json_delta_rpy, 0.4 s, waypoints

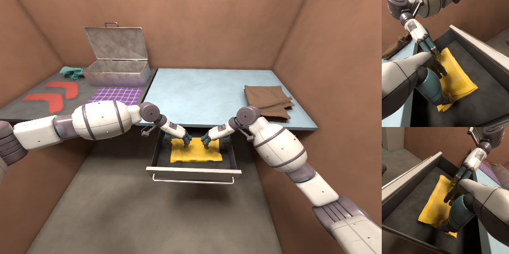R 606 -110 799, 1 1 -100, 0 100 1, 65, tips 21 15 153, 30 101 154, 6 101 154. L 608 97 797, 1 0 -100, 0 100 0, 63, tips 21 -17 153, 30 -100 154, 6 -100 154. Base. Head 3 49. Camera 208 4 1405, 66 3 -75, 5 -100 0

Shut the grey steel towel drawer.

{"right": {"position": {"x": -1.5, "y": 0.4, "z": 7.1}, "rotation": {"roll": 0.1, "pitch": 0.1, "yaw": 0.0}, "thumb": {"thumb_x": 0.1, "thumb_y": -0.4, "thumb_z": 0.0}, "index": {"index_x": -0.1, "index_y": -0.2, "index_z": 0.0}, "middle": {"middle_x": 0.0, "middle_y": 0.7, "middle_z": 0.0}}, "left": {"position": {"x": -2.2, "y": 0.1, "z": 6.4}, "grip": 0.55, "thumb": {"thumb_x": 0.1, "thumb_y": 1.9, "thumb_z": 0.0}, "index": {"index_x": 0.0, "index_y": -1.3, "index_z": 0.0}, "middle": {"middle_x": 0.0, "middle_y": -1.2, "middle_z": -0.1}}}
